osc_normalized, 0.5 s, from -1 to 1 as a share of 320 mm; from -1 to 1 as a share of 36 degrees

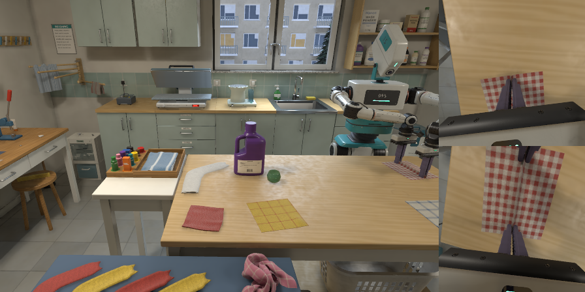R 389 60 13, 1 0 -100, 28 -96 0, 5. L 558 107 13, 1 0 -100, 28 -96 0, 5. Base. Camera 1947 -822 681, -92 -11 -37, -12 99 0

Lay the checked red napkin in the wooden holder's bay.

[0.003, 0.000, 0.028, 0.000, -0.004, 0.000, 0.97, 0.001, 0.002, 0.028, 0.000, 0.000, 0.000, 0.97, 0.000, 0.000, 0.000]
